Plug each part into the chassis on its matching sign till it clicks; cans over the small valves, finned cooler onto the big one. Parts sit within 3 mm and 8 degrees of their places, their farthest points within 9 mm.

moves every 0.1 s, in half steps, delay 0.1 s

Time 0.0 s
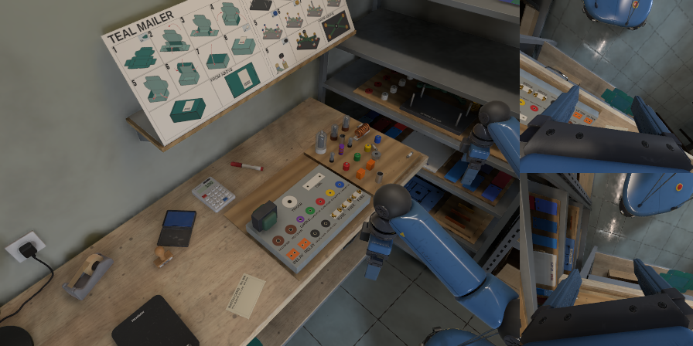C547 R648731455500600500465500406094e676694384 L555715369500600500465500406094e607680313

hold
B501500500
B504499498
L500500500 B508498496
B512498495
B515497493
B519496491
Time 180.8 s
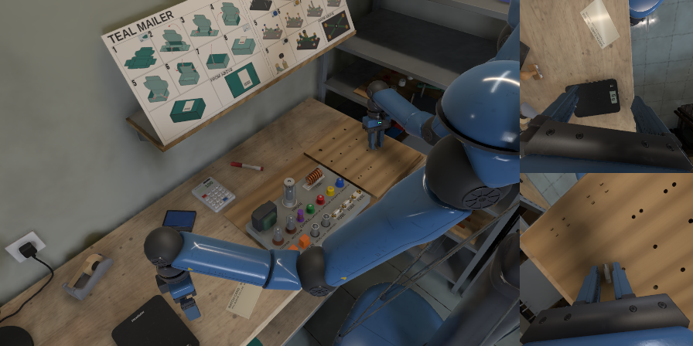C547 R593760518507597476404500470025e617689459 L440715345500600500541500409094e516680343

hold
hold
R500500500500500500475
hold
hold
hold
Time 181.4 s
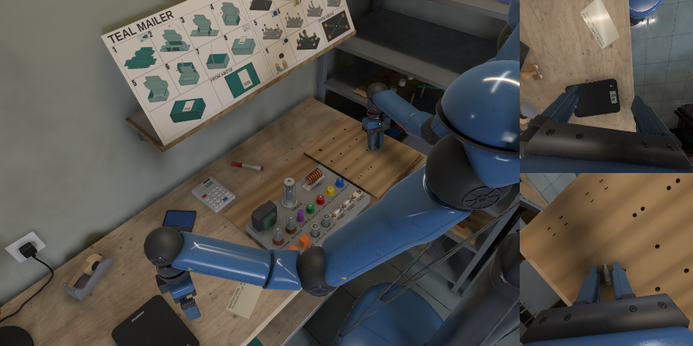C547 R593761518507597476404500470014e617689459 L440715345500600500541500409094e516680343

hold
hold
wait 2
R498490496500496500500
R495480488500488500500
R489474467500470500500
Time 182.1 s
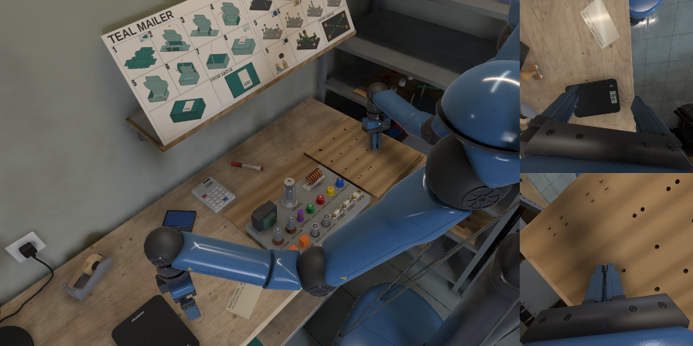C547 R593760518508597477405500468008e617689458 L440715345500600500541500409094e516680343

R480472446500452500500
R473472434500442500500
R470476429500434500500
R470480427500430500500
R470482427498432500500
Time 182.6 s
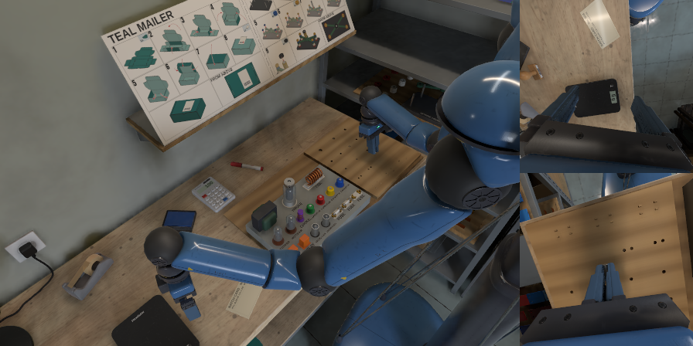C547 R586753502518597485434501425008e619693442 L440715345500600500541500409094e516680343

R468486427498432500500
R468488427498432500500
R468488429498432500500
R466490429500432502500
R466492429500432502500
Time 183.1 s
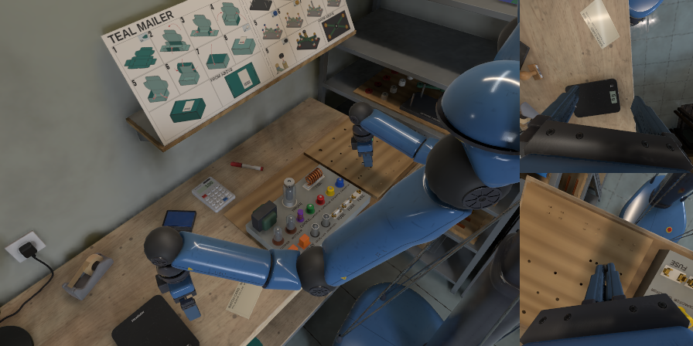C547 R577749482525597499494500400008e625695431 L440715345500600500541500409094e516680343

R466494429498430500500
R466498429498432500500
R466502431498436500500
R471506441498444500500
R476510454500456502500
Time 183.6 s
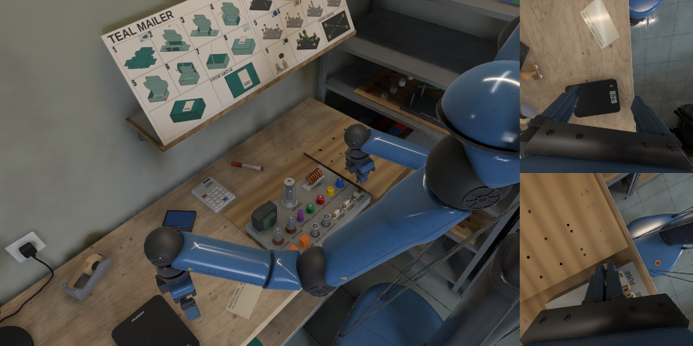C547 R567748462521597514556500417008e631695428 L440715345500600500541500409094e516680343

R484514471500472502500
R491514485498486500500
hold
hold
hold
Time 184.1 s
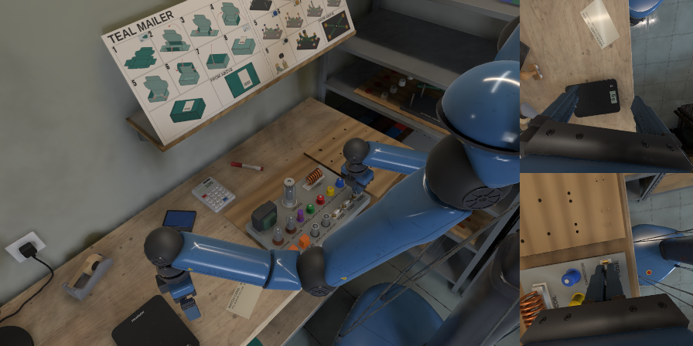C547 R564751457518597517570499429008e632695428 L440715345500600500541500409094e516680343

R500500500
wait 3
R502504500
R502508500
R500512498
R500514498
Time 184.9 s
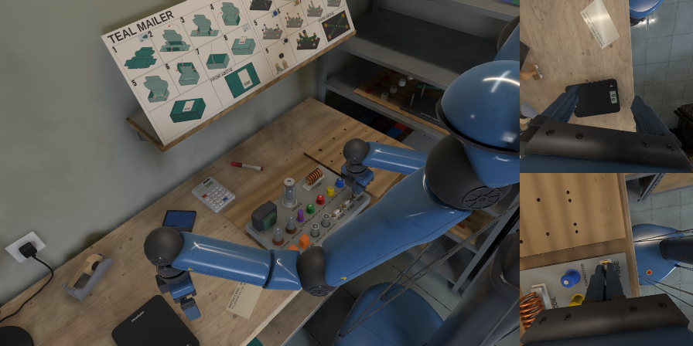C547 R565752457518597517570500429008e632695428 L440715345500600500541500409094e516680343

R500514500
R502512500
R502516500
R502520500500500500500
R502518500
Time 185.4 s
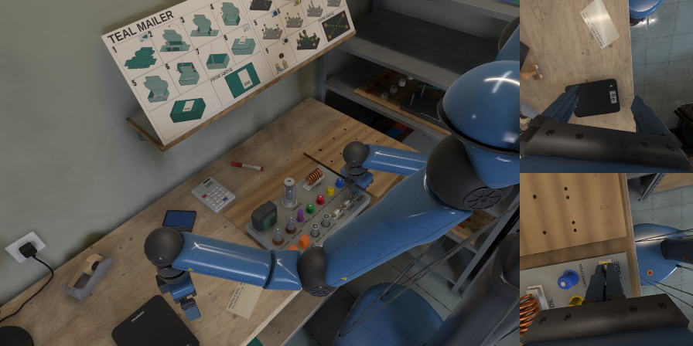C547 R564755456517597517570500429008e632694428 L440715345500600500541500409094e516680343

hold
hold
R502508500500500500510
R502502500500500500512
R502500500
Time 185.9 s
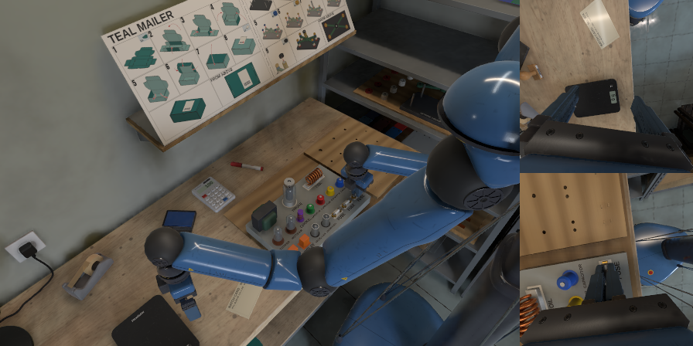C547 R564755456517597517570501429008e632695428 L440715345500600500541500409094e516680343

hold
hold
hold
hold
R500496500
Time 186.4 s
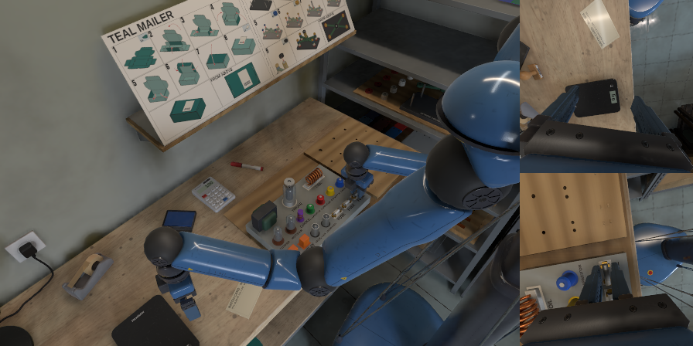C547 R565755456517597517570500429020e632695428 L440715345500600500541500409094e516680343

R500486500
R500470500
R502444498
R504426496500500500530
R517436483500500502500
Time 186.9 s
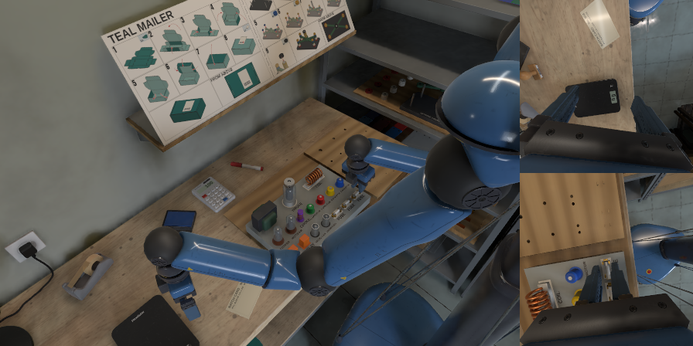C547 R565743456517597517570501429020e632695428 L440715345500600500541500409094e516680343

R526454474
R524472476502500502500
R515484485502500502500
R509494493
hold
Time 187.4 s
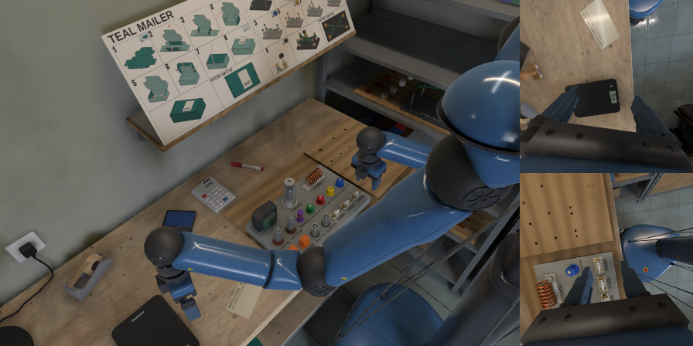C547 R570736451514597518570503429050e638694427 L440715345500600500541500409094e516680343

hold
hold
hold
R500500500500500502500
hold
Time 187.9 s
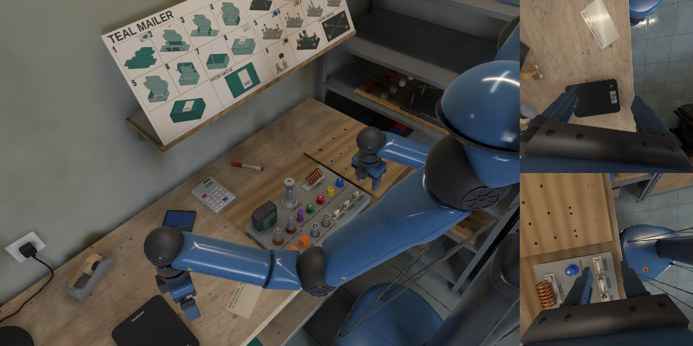C547 R570736451514597518570503429050e639694427 L440715345500600500541500409094e516680343

hold
hold
hold
hold
hold
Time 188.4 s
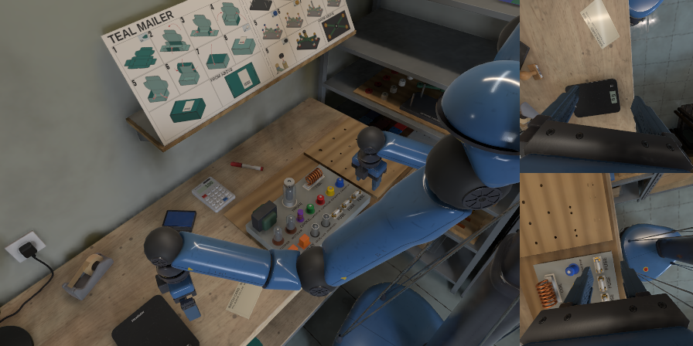C547 R570736451514597518570503429050e639694427 L440715345500600500541500409094e516680343

hold
hold
hold
hold
hold
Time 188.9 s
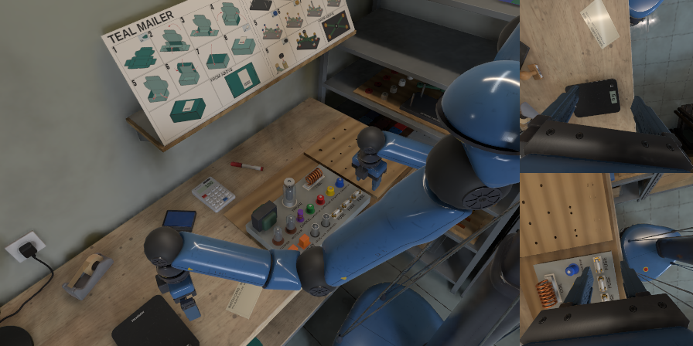C547 R570736451514597518570503429050e639694427 L440715345500600500541500409094e516680343

done
